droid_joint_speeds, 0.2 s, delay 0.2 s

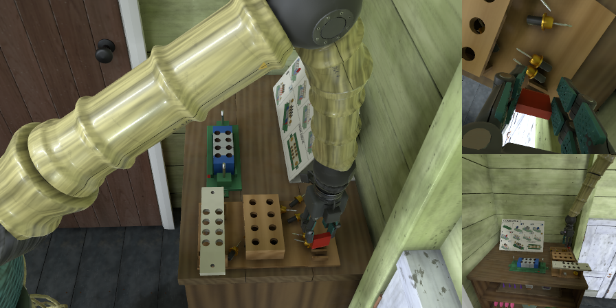R joints 142 43 -29 111 -34 -18 130, 485 -659 910, 0 0 -100, 55 -83 0, 44. Torso joints 767. Base. Camera -162 -662 1852, 63 22 -74, 33 -94 0

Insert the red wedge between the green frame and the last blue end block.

[0.00, -0.07, 0.40, 0.15, -0.62, -0.15, -0.86, 0.70, -0.002, 0.000, 0.000, 0.00]
